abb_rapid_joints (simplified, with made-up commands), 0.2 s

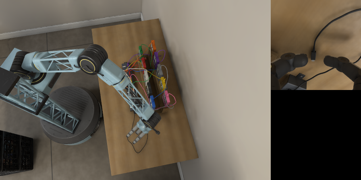R joints 74 61 -27 76 27 58 93, 64 -766 42, -1 15 -99, -94 33 6, 31, tips 0 -28 158, 30 124 157, 0 26 160, -30 123 159. Torso joints 513. Base. Camera -185 -818 1420, 32 14 -94, 39 -92 0
MoveAbsJ [73.9,60.9,-26.8,76.1,26.8,58.2,93.4], v10, fine, tool0;
g_MoveTo 30.6;
Set_thumb [0.0,-28.0,158.1];
Set_index [30.3,124.2,157.3];
Set_middle [0.0,25.9,159.7];
Set_ring [-30.3,122.6,158.9];
Set_torso [513.3];
Set_base [0.0,0.0,0.0];

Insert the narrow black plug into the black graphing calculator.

MoveAbsJ [73.7,61.9,-26.7,76.4,27.6,56.7,94.1], v100, fine, tool0;
g_MoveTo 21.7;
Set_thumb [0.0,-23.0,158.1];
Set_index [30.3,124.5,157.1];
Set_middle [0.0,20.9,160.7];
Set_ring [-30.3,125.2,156.4];
Set_base [0.3,0.0,0.0];
